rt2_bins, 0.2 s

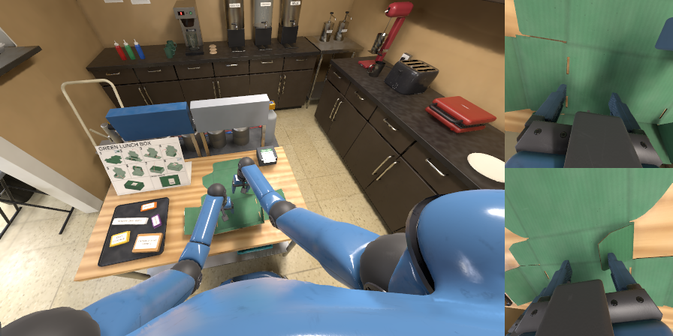R 596 -39 54, -1 19 -98, 3 -98 -19, 70. L 487 67 37, 0 0 -100, -1 -100 0, 82. Base. Camera 107 -15 895, 60 -12 -79, -19 -98 0

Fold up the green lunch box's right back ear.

0 101 120 131 109 127 129 66 116 141 158 128 128 128 55 128 128 128
